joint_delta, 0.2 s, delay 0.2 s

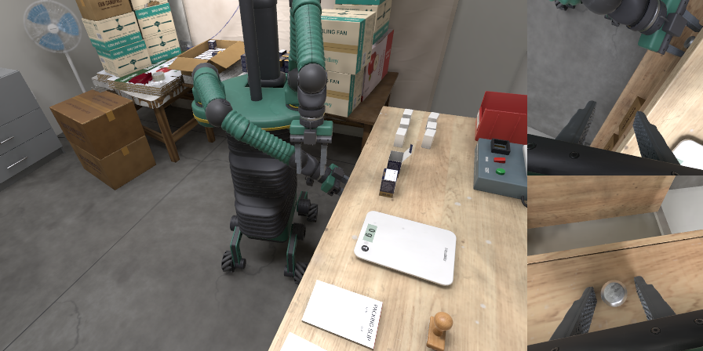R joints -25 89 54 76 -13 -12 -61, 349 449 58, 7 87 -49, -100 7 -1, 57. L joints 17 16 4 105 0 51 -10, 491 291 272, 14 1 -99, -4 100 0, 56. Torso joints 580. Base. Camera 1227 389 852, -74 -25 -62, -24 97 -9

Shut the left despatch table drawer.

R552481499582487470497501 L498498500501499500503500 B500500500
